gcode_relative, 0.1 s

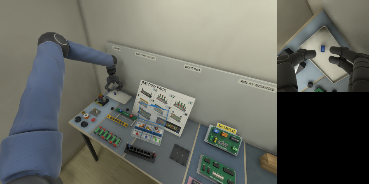R 681 -898 54, 5 -4 -100, -50 -87 1, 34, tips 0 -29 159, 15 27 160, -15 28 160. Base. Camera -146 -382 845, 53 -54 -65, -71 -70 1

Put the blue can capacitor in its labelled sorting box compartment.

G4 P0
